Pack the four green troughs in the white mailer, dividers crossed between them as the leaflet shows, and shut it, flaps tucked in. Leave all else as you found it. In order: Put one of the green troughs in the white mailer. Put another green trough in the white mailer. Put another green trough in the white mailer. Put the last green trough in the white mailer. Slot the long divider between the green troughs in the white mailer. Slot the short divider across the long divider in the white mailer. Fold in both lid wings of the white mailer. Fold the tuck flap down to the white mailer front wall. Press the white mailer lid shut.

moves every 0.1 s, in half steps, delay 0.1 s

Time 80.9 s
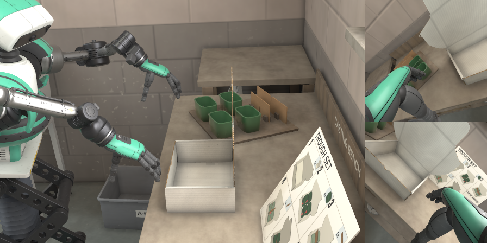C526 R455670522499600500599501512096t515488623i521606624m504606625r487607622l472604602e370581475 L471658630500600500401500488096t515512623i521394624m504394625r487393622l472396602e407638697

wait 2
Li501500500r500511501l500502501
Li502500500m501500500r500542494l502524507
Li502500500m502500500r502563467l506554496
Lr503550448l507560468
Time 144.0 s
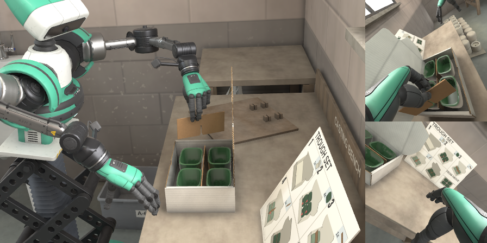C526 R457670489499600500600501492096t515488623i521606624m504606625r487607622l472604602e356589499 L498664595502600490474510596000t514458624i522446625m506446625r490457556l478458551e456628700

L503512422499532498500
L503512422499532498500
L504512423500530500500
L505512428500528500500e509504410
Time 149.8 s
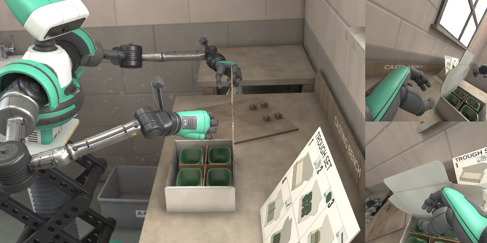C526 R501647553510547587599500488024t515527624i521566626m504566625r488567622l472569609e392639488 L529660655477542412411527537024t515473624i524434625m506434625r490460566l479461560e437650719

L557496565483476524500e521502478
L557496565483476524500
L557494565483476524500
L557496565483476524500
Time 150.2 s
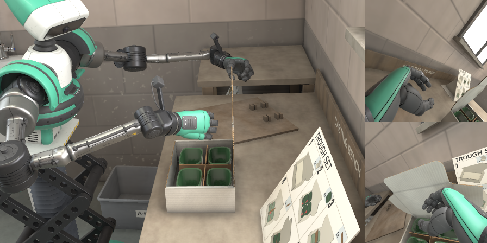C526 R501647553510547587599500488024t515527624i521566626m504566625r488567622l472569609e392639488 L542658669487526404402514517024t515473624i524434625m506434625r490460566l479461560e442650714

L553494560485478521500
L533496535491486511500
hold
hold
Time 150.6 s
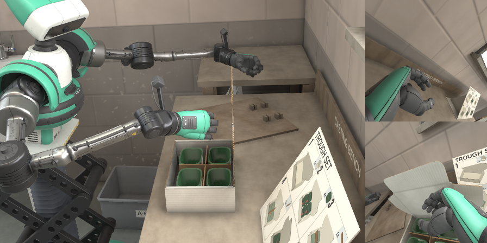C526 R501647553510548587599500488024t515527624i521566626m504566625r488567622l472569609e392639488 L553657681498514401400501502024t515473624i524434625m506434625r490460566l479461560e449645706

L498498501501500502500
hold
L500498500500500500500
hold
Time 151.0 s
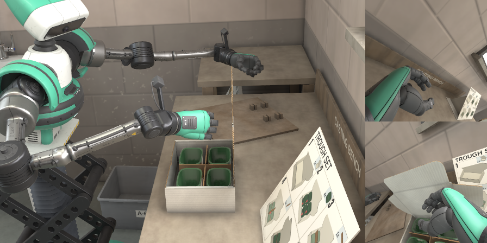C526 R501647553510547587599500488024t515527624i521566626m504566625r488567622l472569609e392639488 L553657681499514401400500501024t515473624i524434625m506434625r490460566l479461560e449645706

B498496500
L500500500 B494488500
B489479500
R496498491502500499500 B485472500
B482466500
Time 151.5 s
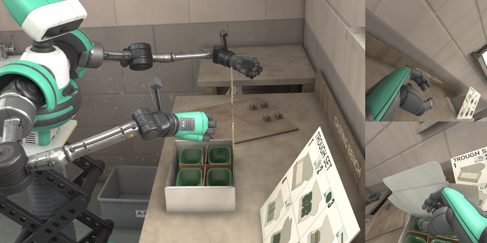C526 R499647550510548587599500488024t515527624i521566626m504566625r488567622l472569609e389639483 L551658677499514401400500501024t515473624i524434625m506434625r490460566l479461560e446645701

B479461500
B477457500
B476455500
B476454500
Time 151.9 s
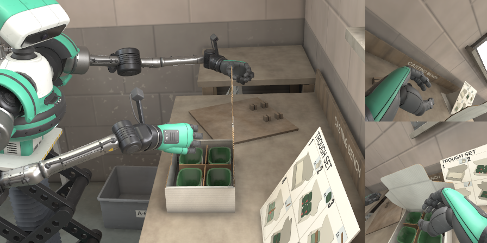C526 R489647533510547587599500488024t515527624i521566626m504566625r488567622l472569609e379639468 L540657661499514401400500501024t515473624i524434625m506434625r490460566l479461560e436645686

B476456500
B478460500
B481465500
B485470500
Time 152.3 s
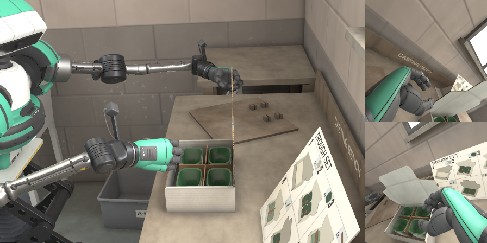C526 R476647515511547588599500488024t515527624i521566626m504566625r488567622l472569609e367639450 L528657642499514401400500501024t515473624i524434625m506434625r490460566l479461560e424645668

B489478500
B493486500
hold
hold
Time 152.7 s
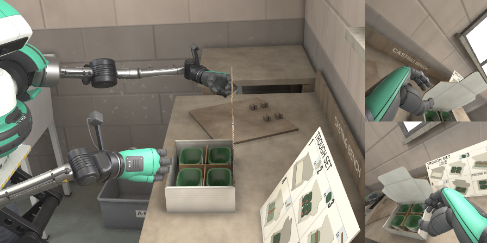C526 R470647505511547588599500488024t515527624i521566626m504566625r488567622l472569609e362639440 L522657632499514401400500501024t515473624i524434625m506434625r490460566l479461560e419645658

hold
hold
hold
hold
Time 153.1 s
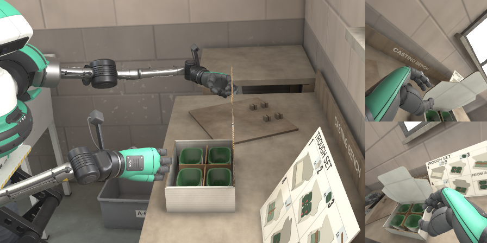C526 R471647506510547587599500488024t515527624i521566626m504566625r488567622l472569609e361639440 L522657633499514401400500501024t515473624i524434625m506434625r490460566l479461560e418645658

hold
hold
R531504502500504500500
R562510504500508500500
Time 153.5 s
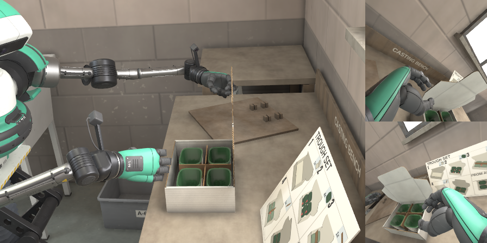C526 R471647505511547588599500488024t515527624i521566626m504566625r488567622l472569609e361639440 L522657633499514401400500501024t515473624i524434625m506434625r490460566l479461560e418645658

R576514507500510500500
R578514505500512500500
R575512505500512500500
R573512506500510500500
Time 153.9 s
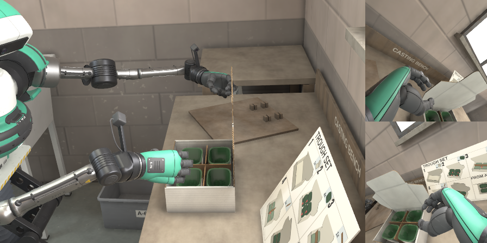C526 R486650506516547587598500482024t515527624i521566626m504566625r488567622l472569609e374646446 L522657633499514401400500501024t515473624i524434625m506434625r490460566l479461560e418645658

R575512505500510500500
R575514505499512498500 L502500499500498500500
R575514505499512498500 L516508491500490500500
R576512507500512500500 L529516482500480500500
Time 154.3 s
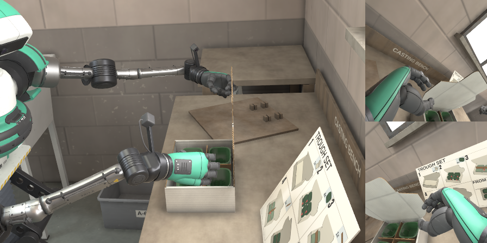C526 R502653507522547585597500475024t515527624i521566626m504566625r488567622l472569609e387650454 L522657633499514401400500501024t515473624i524434625m506434625r490460566l479461560e418645659

R577512508500512500500e557492545 L536518474500476500500
R571512513500512500500t500503500i500497500m500497500r500497500l500497500 L533516471500476500500t500499500i500503500m500502500
R546506526t500505500i500494500m500495500r500495500l500495500 L517510463500484500500t500496500i500505500m500505500
R519502540t500505500m500495500r500495500l500495500 L501502457
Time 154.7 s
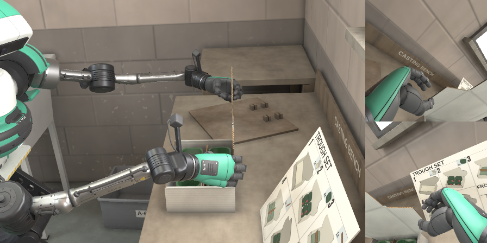C526 R519655509528547584595501468023t515528624i521566626m504566625r488566622l472569609e399649464 L530661628515514402401500485023t515473624i524435625m506434625r490460566l479461560e416650659

R504498539t500505500i500494500m500494500r500495500l500495500 L496498461i500505500m500505500
R501498532499502498500t500505500i500494500m500494500r500495500l500494500 L497498468t500497500i500505500m500505500
R501498519t500505500i500494500m500494500r500495500l500494500 L498500480i500505500m500505500
R501498512t500505500i500494500m500494500r500494500l500494500 L499500491t500497500i500505500m500505500
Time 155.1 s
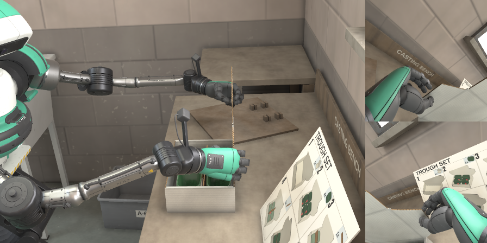C526 R521656517530547583594500466009t515534625i521558626m504558626r488560622l472562609e402650467 L530661620517514403402500483013t515469624i524441625m506441625r490460566l479461560e414653660

Rt500505500i500494500m500494500r500494500l500494500 L499500496t500497500i500505500m500505500
Rt500501499i500498499m500499499r500493500l501494500 Lt500497500i500506500m500505500
Rt501508497i500496498m500499498r500498499l501495500 Lt499496501
Rt502515494i499495497m500498498r500497498 Lm501500500
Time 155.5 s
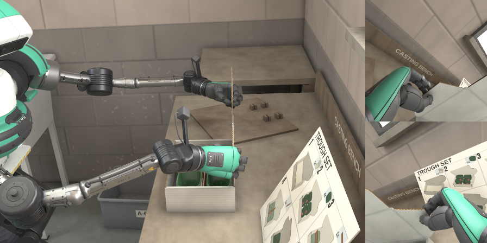C526 R521656518530547583594500466001t515536625i521552626m504553626r487554623l472554610e402650468 L530661618517514403402500483003t516465624i524447626m506447626r490460566l479461560e414653660

Rt502519493i499493497m500496498r501496498 Lt500499500i499502499m500501499
Rt502517494r501497499 Lt501494497i498505498m500504498r500500499l500500499
Rl500499500 Lt501488495i497508497m499508496r500500497l500500497
L498500501t502483494i497509497m499509496
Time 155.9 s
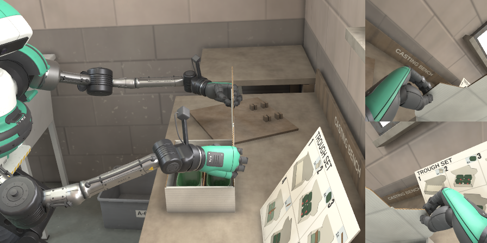C526 R521656518530547583594500466000t515538624i520551625m504553625r487554622l473551609e402650468 L530661618517514403402500483000t515464625i524449626m506448625r490460566l479461559e414653660

Lt502484494r500500497l501500497
Li498509496r500500497l501499498
Lr500500497l501499498
Lr500500497l500500498
